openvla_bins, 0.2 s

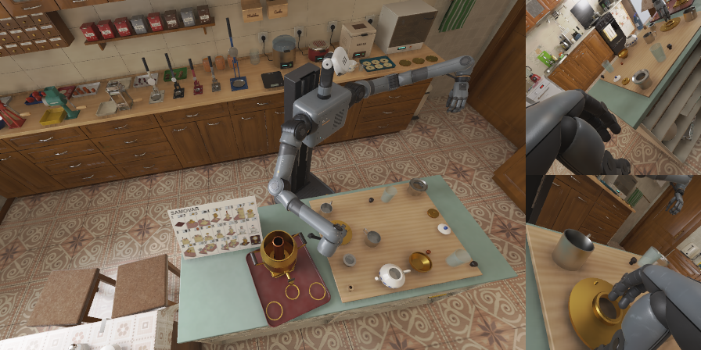R 364 308 1214, 20 48 86, 63 -73 26, 64, tips 16 6 124, 27 87 125, 6 87 125, -13 40 67. L 1053 -382 1358, 8 66 75, 21 -75 63, 33, tips 17 -22 123, 26 -72 124, 6 -72 124, -15 -72 121. Base. Camera 1238, -8 -60 -80

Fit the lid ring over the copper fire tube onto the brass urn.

129 133 135 128 128 128 170 128 128 128 128 128 128 128 128 128 128 128 128 128 128 128 128 128 128 89 128 128 128 128 128 128 128 128 128 128 128 128 128 128 128
